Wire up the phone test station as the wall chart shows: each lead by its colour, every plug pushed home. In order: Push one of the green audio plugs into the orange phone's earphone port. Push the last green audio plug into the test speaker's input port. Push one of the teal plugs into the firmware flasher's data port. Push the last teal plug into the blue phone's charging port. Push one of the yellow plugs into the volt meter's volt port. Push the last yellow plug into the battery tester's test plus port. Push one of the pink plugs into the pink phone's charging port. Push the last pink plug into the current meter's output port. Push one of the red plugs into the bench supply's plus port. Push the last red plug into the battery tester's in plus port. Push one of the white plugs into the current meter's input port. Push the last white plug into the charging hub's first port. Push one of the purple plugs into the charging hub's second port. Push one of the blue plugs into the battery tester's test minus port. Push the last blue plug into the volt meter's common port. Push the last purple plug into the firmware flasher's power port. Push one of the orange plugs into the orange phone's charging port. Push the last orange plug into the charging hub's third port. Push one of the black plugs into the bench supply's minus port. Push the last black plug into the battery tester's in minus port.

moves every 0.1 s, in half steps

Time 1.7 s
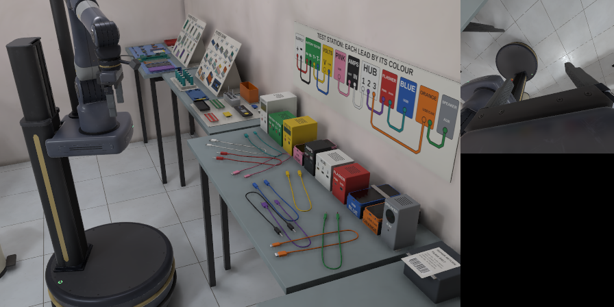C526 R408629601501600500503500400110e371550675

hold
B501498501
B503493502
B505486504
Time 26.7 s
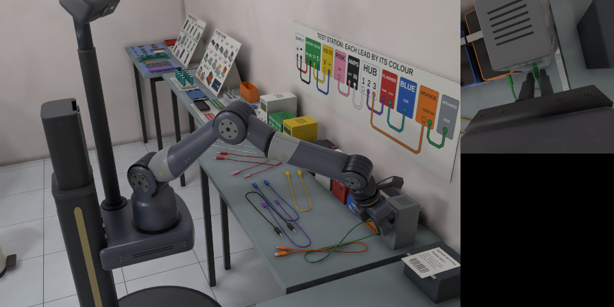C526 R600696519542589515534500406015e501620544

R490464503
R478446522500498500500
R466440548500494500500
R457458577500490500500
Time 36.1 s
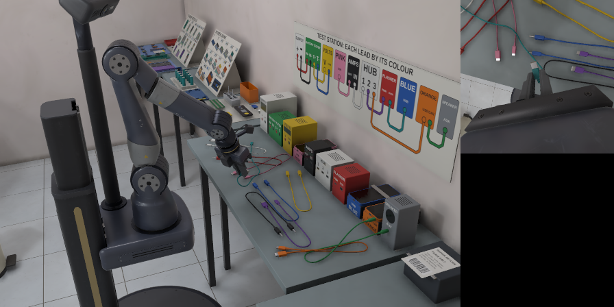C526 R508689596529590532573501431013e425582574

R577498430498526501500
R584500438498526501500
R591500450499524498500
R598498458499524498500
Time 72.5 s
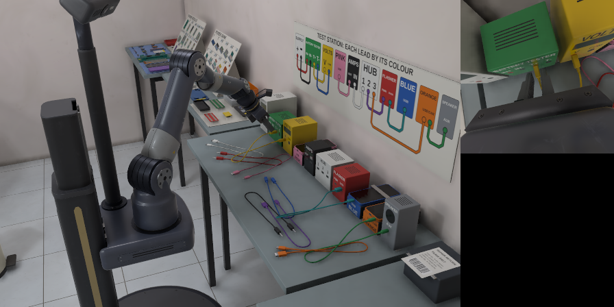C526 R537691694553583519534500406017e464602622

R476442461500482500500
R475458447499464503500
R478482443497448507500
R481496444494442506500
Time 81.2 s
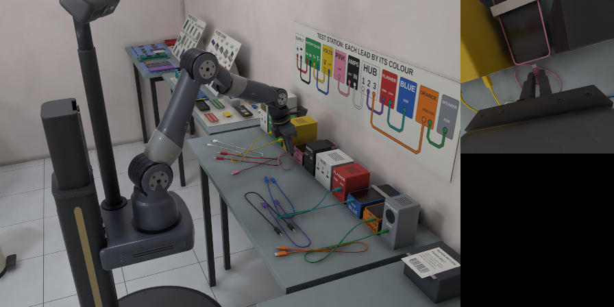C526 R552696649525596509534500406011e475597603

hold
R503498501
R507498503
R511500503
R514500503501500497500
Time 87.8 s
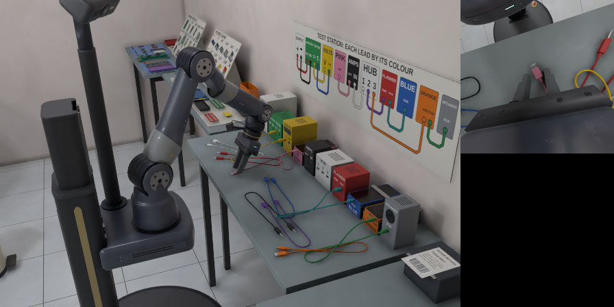C526 R501706634461591484465501593030e472597605

R499512498
R499504498
R499502498502500499470
hold
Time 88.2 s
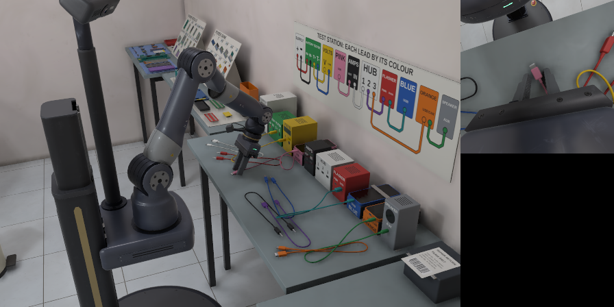C526 R501707634461591485465500594027e473597605

R501502497500500500500
hold
hold
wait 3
R501488497
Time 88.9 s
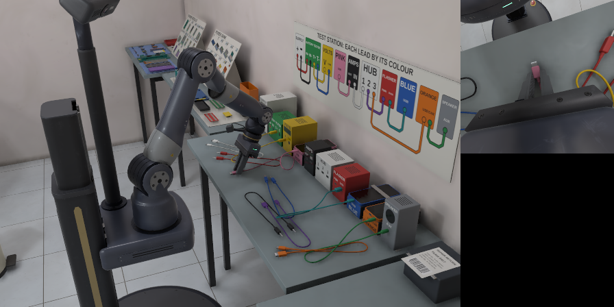C526 R501707634461591485465500594015e473597605

R501468497
R506438499
R512420500500504500500
R526432496500520500500
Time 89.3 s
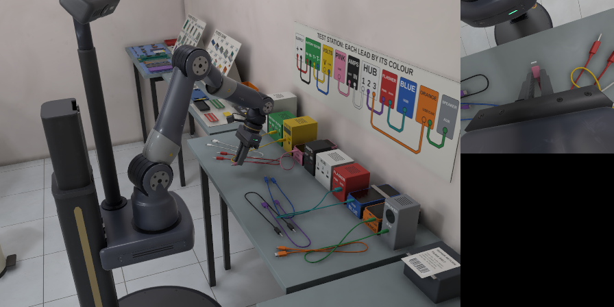C526 R502696634461591486466500594015e469594601

R538460494500536500500
R541480494500550500500
R535492496500556500500
R530498496500558500500
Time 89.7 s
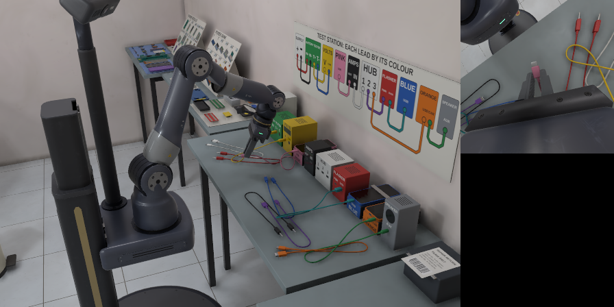C526 R510690633458591500500500600015e471593597

R527498495500558500500
R526498496502560499500
R526498496502560499500
R525500495500560500500
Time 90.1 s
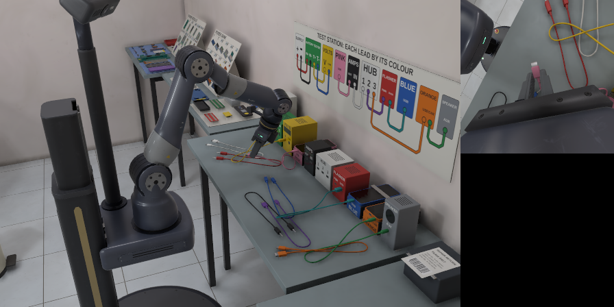C526 R517690633462591518543500590015e472593592

R525500495500562500500
R524498497501562497500
R523498496501560497500
R523498496500558500500
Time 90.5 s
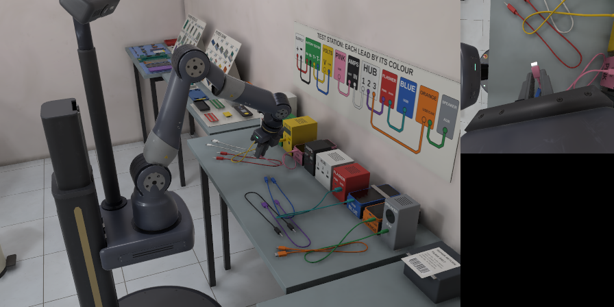C526 R522690632475591533579500561015e469591588

R523498496500560500500
R523498496500560500500
R523498496499562498500
R524498497499562498500
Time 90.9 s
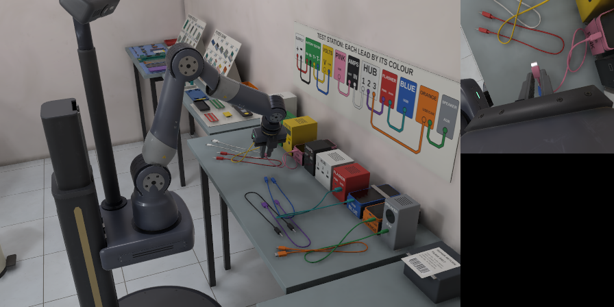C526 R528690631492591541598500519015e465589585

R524498497502560499500
R523498496502558499500
R523498496499560498500
R523498496499560498500
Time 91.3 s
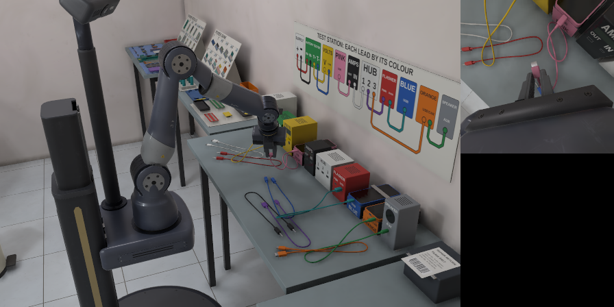C526 R533689630511591540597500474015e461587584

R526498496502560499500
R527498495502562499500
R528498497500560500500
R530498496500560500500
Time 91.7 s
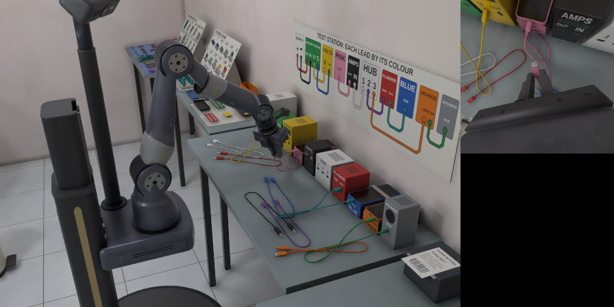C526 R539689630528591532575500434015e458586585

R531500498500560500500
R534504498500560500500
R537508499502554499500
R549516503501536497500
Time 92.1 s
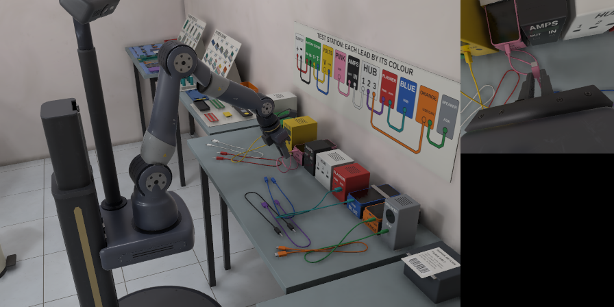C526 R546690630538591517541500409015e461588589

R556524508500516500500
R545524508500504500500
R526518505
R511508503
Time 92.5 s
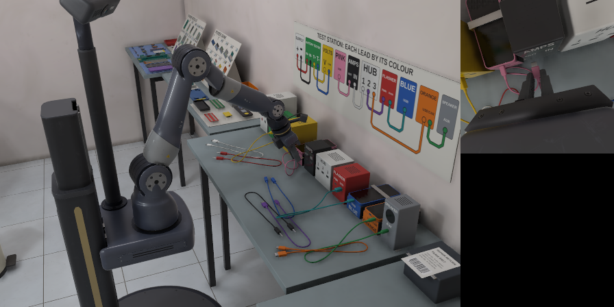C526 R556696631540591514534500406015e470592593

hold
R499498498
hold
hold
R503500501499500503500
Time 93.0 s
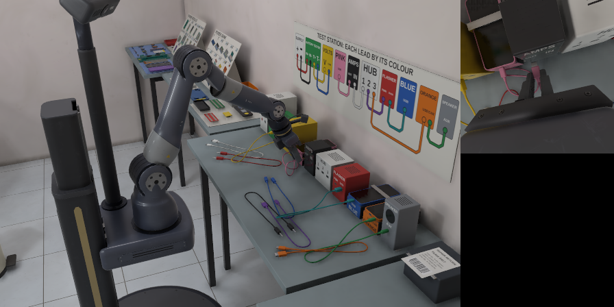C526 R556696632540591514534500406015e471592593

R508500502
R514500503
R517498506501500497500
R522500506503500493500
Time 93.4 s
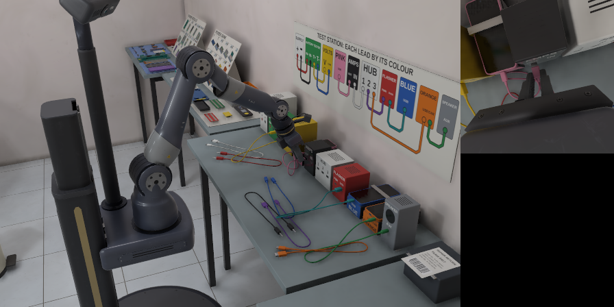C526 R559696632539591514534500406015e473594594

R526500508504500491500
R523498507502500499500
R515496505496500509500
R515498505499500503500
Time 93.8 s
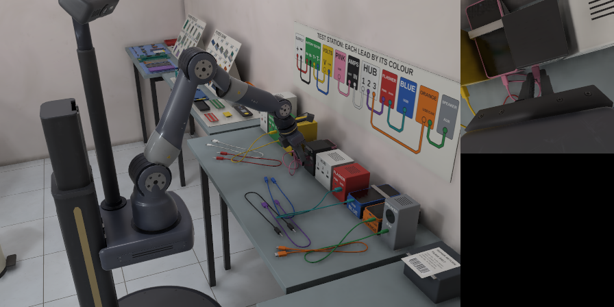C526 R560696633536592513534500406015e475595595

R515500505504500491500
R515500505504500488500
hold
hold
